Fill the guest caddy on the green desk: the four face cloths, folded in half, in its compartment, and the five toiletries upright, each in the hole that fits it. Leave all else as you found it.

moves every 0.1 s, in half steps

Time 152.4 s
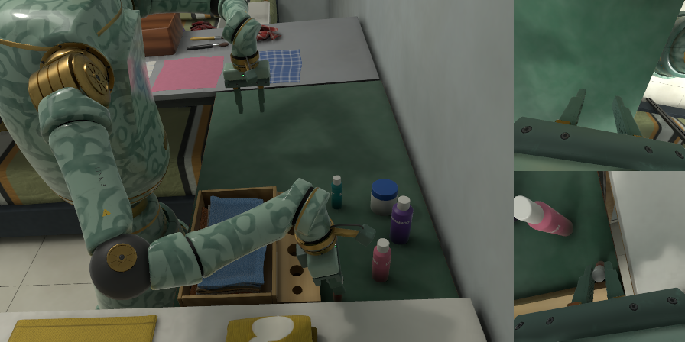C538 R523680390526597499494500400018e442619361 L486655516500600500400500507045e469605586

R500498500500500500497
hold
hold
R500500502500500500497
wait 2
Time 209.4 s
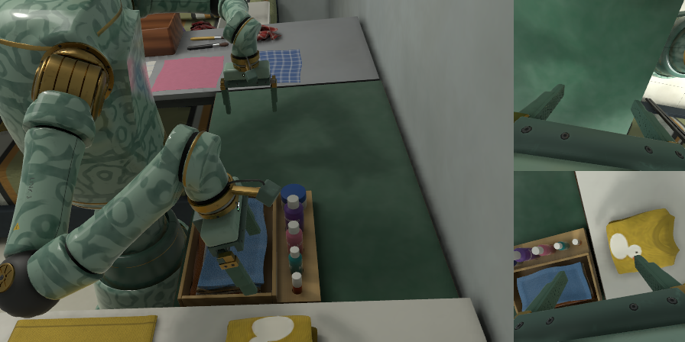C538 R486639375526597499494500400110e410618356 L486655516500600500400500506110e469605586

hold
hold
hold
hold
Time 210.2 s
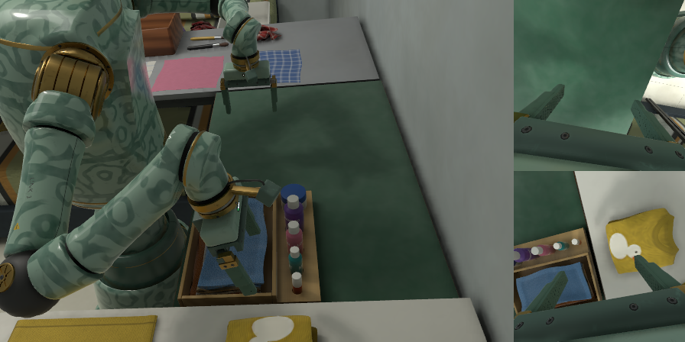C538 R486639375526597498494500400110e410618356 L486655516500600500400500507110e469605586

done
